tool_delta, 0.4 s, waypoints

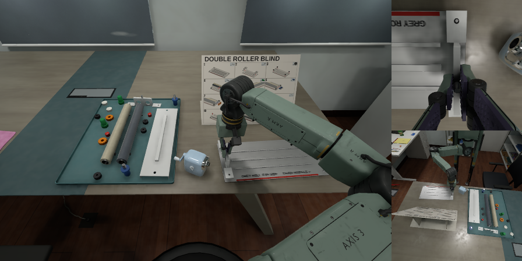R 110 523 429, 0 100 1, -100 0 -8, 7. Base. Head 2 45. Camera 1344, 0 70 71, 100 0 0

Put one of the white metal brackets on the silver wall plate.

R500500510500500500493 E501500
